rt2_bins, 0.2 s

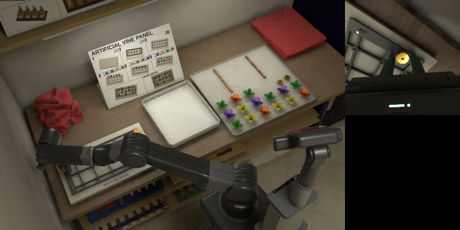R 585 541 46, 0 -1 -100, 85 52 0, 35. Base. Camera -438 561 1520, 53 -30 -79, -55 -84 -5

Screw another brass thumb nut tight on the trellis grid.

0 128 128 128 128 128 208 174 128 128 128
